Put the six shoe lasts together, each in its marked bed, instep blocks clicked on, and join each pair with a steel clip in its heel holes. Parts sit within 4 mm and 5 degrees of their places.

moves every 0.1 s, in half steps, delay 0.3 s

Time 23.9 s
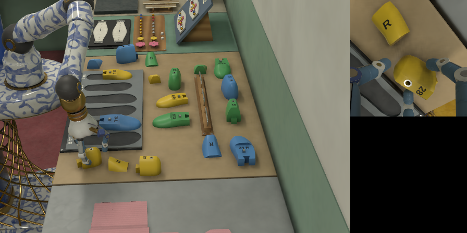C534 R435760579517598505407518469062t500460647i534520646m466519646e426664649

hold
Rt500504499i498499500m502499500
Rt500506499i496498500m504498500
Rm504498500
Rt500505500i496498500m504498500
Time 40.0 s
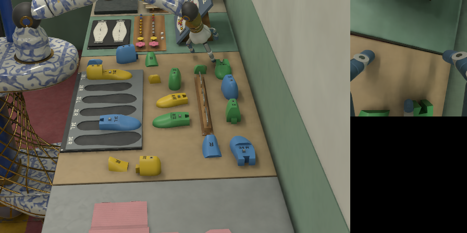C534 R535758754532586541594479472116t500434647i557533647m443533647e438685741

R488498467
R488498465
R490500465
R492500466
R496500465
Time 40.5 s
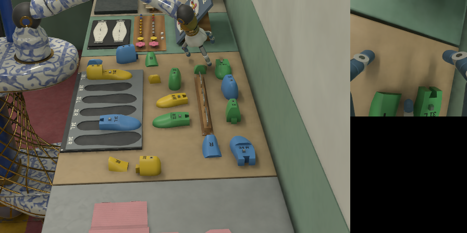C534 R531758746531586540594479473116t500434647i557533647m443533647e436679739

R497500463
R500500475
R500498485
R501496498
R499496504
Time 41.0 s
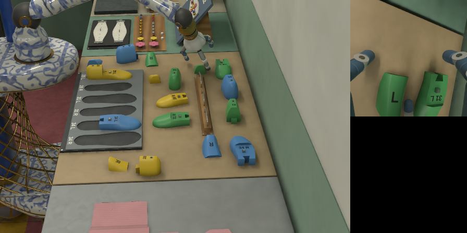C534 R529758737531586540594479473116t500434647i557533647m443533647e436678734

hold
hold
hold
R501482503e498496508
R503464509e495490509
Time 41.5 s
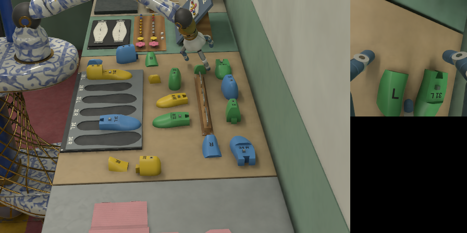C534 R529758736531586540594479473116t500434647i557533647m443533647e436678734

R514454534e497496516
R529460562e502514521
R535480582501500498500e512530527
R536496585e515544526
R527512565
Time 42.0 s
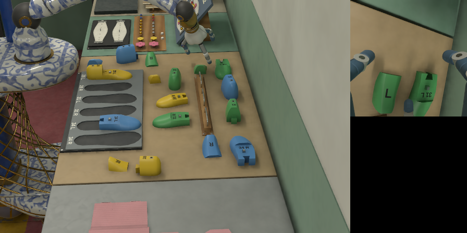C534 R531751741531586540594479473116t500434647i557533647m443533647e436677736

R517520539
R507516517
hold
hold
hold
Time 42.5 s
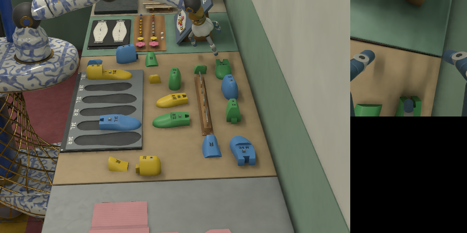C534 R538752757532586540594478473116t500434647i557533647m443533647e439686741

hold
R499512497500498500500
R499524497
R499530497
R499524497
R500514494
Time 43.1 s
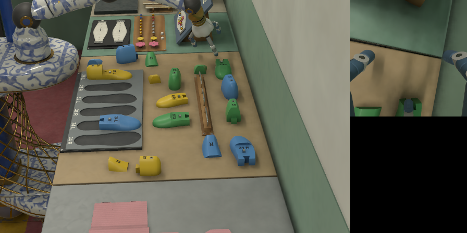C534 R538753757532586540594478473116t500434647i557533647m443533647e439687741

R499506489
R491502482
R483500476
R477498472
R480498471
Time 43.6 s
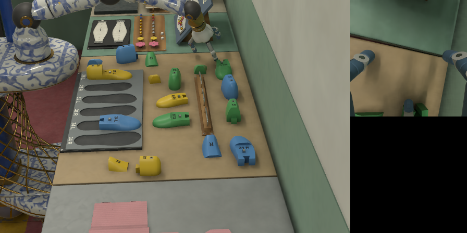C534 R538758756531586540594478473116t500434647i557533647m443533647e439689740

R481498469
R484500465
R486498466
R490500465
R492500466
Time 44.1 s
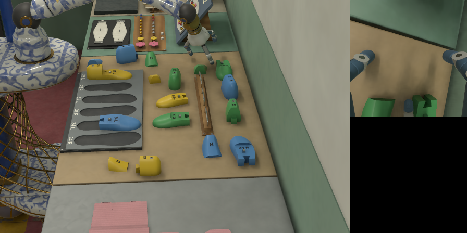C534 R533758749532586540594478473116t500434647i557533647m443533647e437681739

R493500464
R494498465
R498500466
R500500473
R500500485
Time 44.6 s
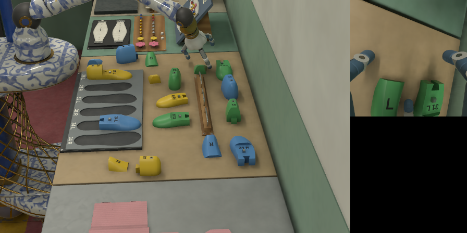C534 R530758740532586540594478473116t500434647i557533647m443533647e437679735

R499498497
R499496504
hold
hold
hold
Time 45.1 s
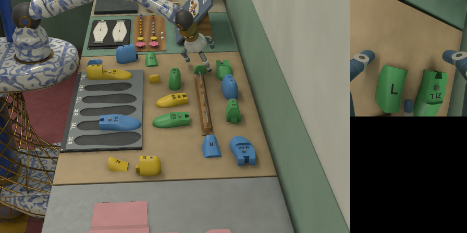C534 R530758734532586540594478473116t500434647i557533647m443533647e437679732

R503482505501506503500t500507500i495497500m505497500
R509466511501516503500t500513500i490494500m510494500e493488521
R528458532501534503500t500512500i489494500m510494500
R548464555501550504500i489494500m510494500
R558482567503556503500t500503500i495497500m504498500
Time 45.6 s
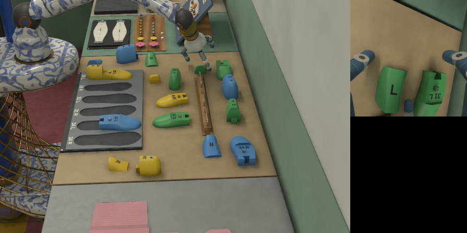C534 R530757735532586540594479472114t500435647i556533647m444532647e437678732

R558500567504554501500t500503500i496497500m504498500
R544514552504538499500t500505500i497498500m503498500
R528520532503522499500t500498500i494496500m507496500
R513514512t500501500i499499500m502499500
Rt500503500i497498500m503498500
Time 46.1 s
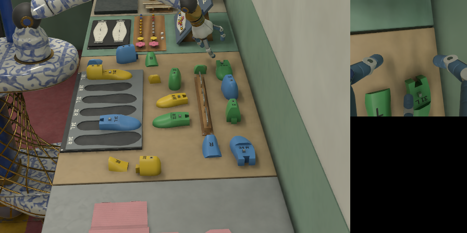C534 R542750747542587527576483437087t500448647i544525647m455526647e437682744

R500500500t500511499i490495499m509495499
Rt500502500i501501500m499501500
R500502500
R499512497499500497500
R499524496
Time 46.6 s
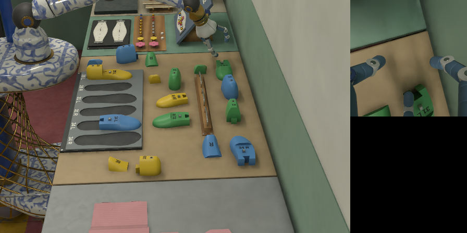C534 R546753751545586524569483429074t500453647i538522646m462522646e438687746

R501528498
R501526498
R499516496
R497506489
R492500481
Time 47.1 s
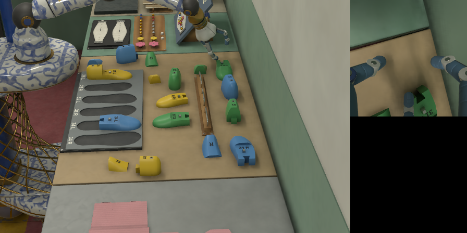C534 R546757751546586523569482430079t500452647i541524647m459524647e438688746

R483498476
R479500472
R481500469
R483500467
R483500467
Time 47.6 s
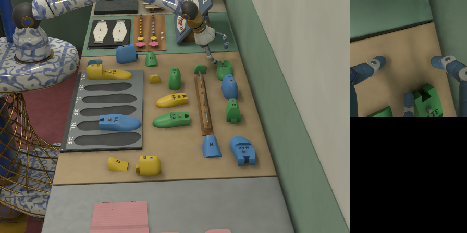C534 R544759747546586523569482430079t500452647i541524647m459524647e438686746

R486498466
R488498465e500492494
R493498464e500496494
R494500467e502498488
R497500463e502500480
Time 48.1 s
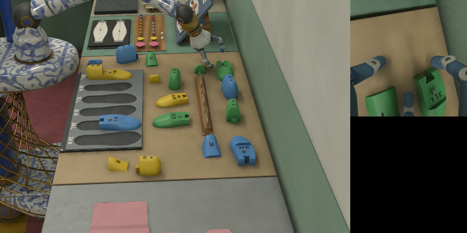C534 R539759739546586523569482430079t500452647i541524647m459524647e436680743

R498500466e504502480
R500500473e503502484
R501498484
R501498498
R501496504
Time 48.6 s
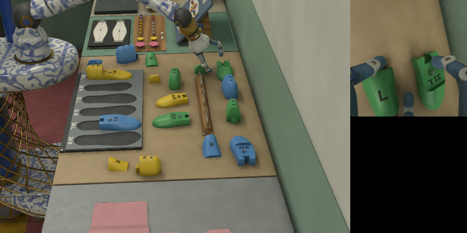C534 R538759730546586523569482430079t500452647i541524647m459524647e436679740

R500496506
R499498502
hold
hold
R501482503
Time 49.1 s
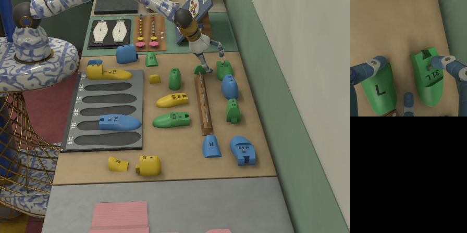C534 R538759729546586523569482430079t500452647i541524647m459524647e437679739

R503464509501502496500
R510452535503502490500
R520456561506500489500
R528474578506500487500
R528496582508500488500
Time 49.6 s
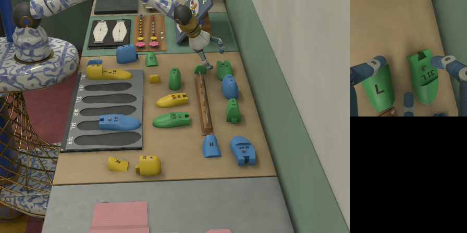C534 R539754730548585523568481429079t500452647i541524647m459524647e436677739

R522514564505500491500
R513520538
R505514516501500496500
hold
hold
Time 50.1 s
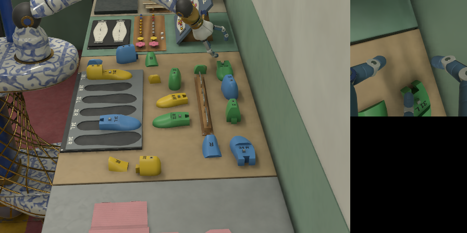C534 R545751748555579527566479428079t500452647i541524647m459524647e435677745

hold
R499512497
R499524497502498501500
R499530497
R498526499
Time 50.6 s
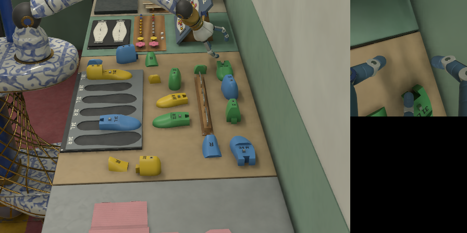C534 R546753749556578528566478428079t500452647i541524647m459524647e435678746

R499516496
R499506489
R492500481
R483498476m499500500
R479498472
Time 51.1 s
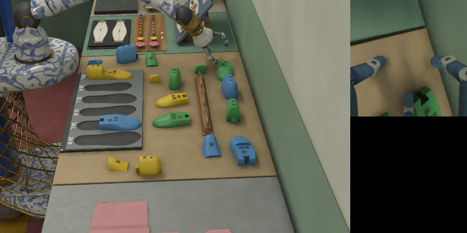C534 R546759748555578529567479428079t500452647i541524647m459524647e436681745

R480498471e493482496
R482498469499500502500
R485500468
R486500464
R488500465
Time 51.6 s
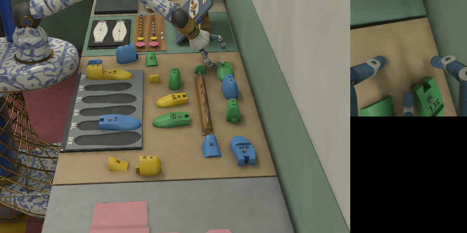C534 R541758742556578529566479428079t500452647i541524647m458524647e435676742

R491498463
R494500465
R497500463
R498500466
R500500473
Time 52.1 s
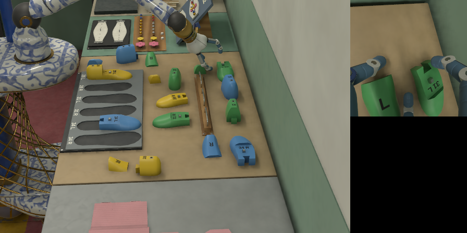C534 R538758733555578528567479428079t500452647i541524647m458524647e434674738

R500500485
R501498498
R501496504
R500496506
R499498502
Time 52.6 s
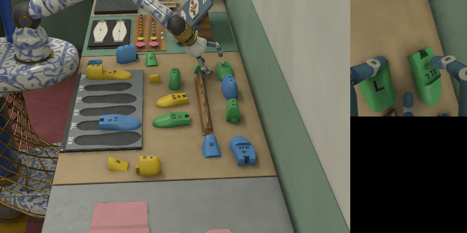C534 R538758726555578528567479428079t500452647i541524647m458524647e435674734

hold
hold
R498482499496496501500t500506500i496498500m505497500
R494460498491490501500t500510500m509495500
R475442492480478502500t500505500i496498500m504498500
R450436484471466505500t500505500i496497500m505498500
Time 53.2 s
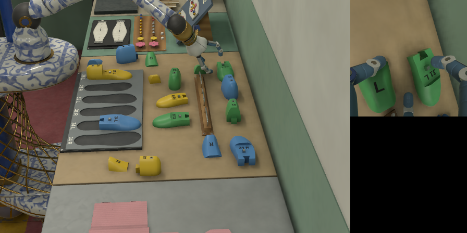C534 R538758727555578528567479428079t500452647i541524647m458524647e435674735

R423452478461452511500i496497500m503498500
R406478472458442514500i496497500m503498500
R401492468459436516500t500504499i496498499m504498499e469458518
R399496468461434517500t500501500i498499500m501500500
R403498469462432519500
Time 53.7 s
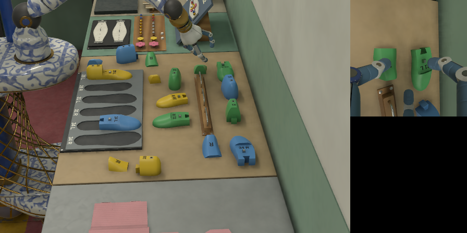C534 R528746724546586524582469452064t500461647i536520647m466520647e429664737

R403500469466432521500t500499500
R397500467471430524500
R395506469475432526500
R408526473480440523500
R427548479485450520500
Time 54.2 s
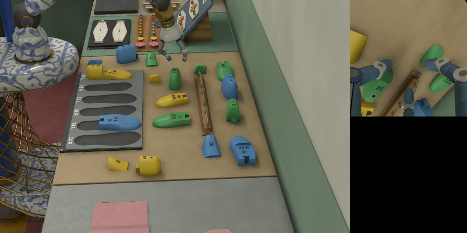C534 R502745716522597513596476516059t500463647i533519647m468519647e421653740

R458552487491470514500
R481544494496486507500e515518507
R494526498
hold
hold
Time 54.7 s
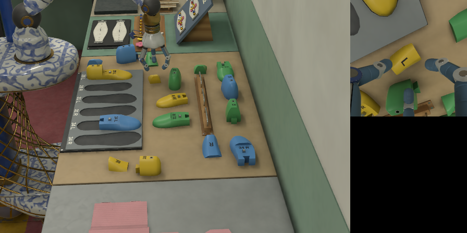C534 R481753710502600503580497560059t500463647i533519647m468519647e418649740

hold
R499518502502500501500
R499534502503500503500
R500542500
R500536500
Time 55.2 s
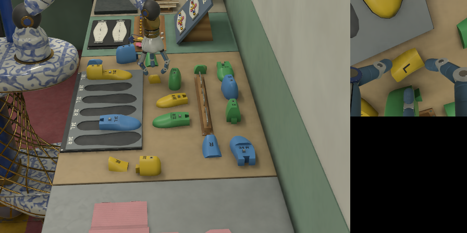C534 R480757710501600503579498561059t500463647i533519647m468519647e419651741

R500522500
hold
hold
Rt500503500i498499500m502498500
Rt500505500i496498500m504497500
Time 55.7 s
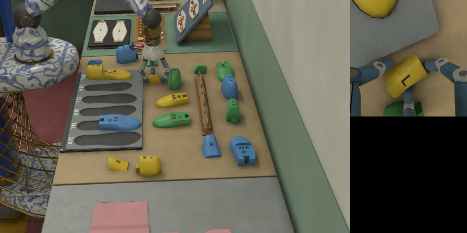C534 R480765710500600504579498561059t500463647i533519647m468519647e423655739

Ri496498500m504497500
Rt500505500i496498500m504498500
Rt500505500i496498500m505498500
Rt500505500i496498500m505498500
Rt500501500i499500500m501499500
Rt500503498i495497498m505496498
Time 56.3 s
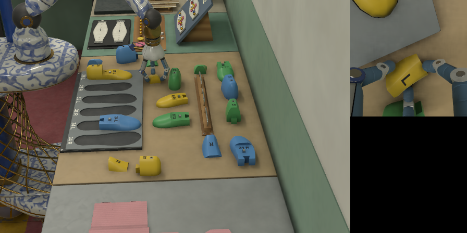C534 R480765710500600504579498561048t500469647i528516647m472516647e423655739

Rt500506498i493496497m507494497
hold
Ri495497499m507495498
Rt500506498m507495497
hold
R500496500m507494497
R498480499500508500500
R494458500500522500500
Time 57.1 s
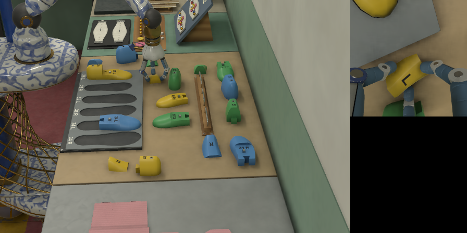C534 R480765710500600504579498561044t500470646i525515646m473516646e423655739

R476440503500548500500
R458434501500570500500t500508498i494496498m509492497
R442448503500582500500i493496497m510491496e450458532
R434466502502586501500t500509497i492495497m511491496e452464533
R432480503501586503500
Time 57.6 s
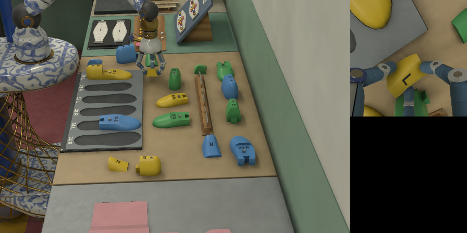C534 R477756711501600504591498541044t500470646i525514646m474516646e418651741

R430488503499586502500
R429496505499584502500
R425500504500584500500
R419502504500586500500
R417506503499580502500m510491496e456484526
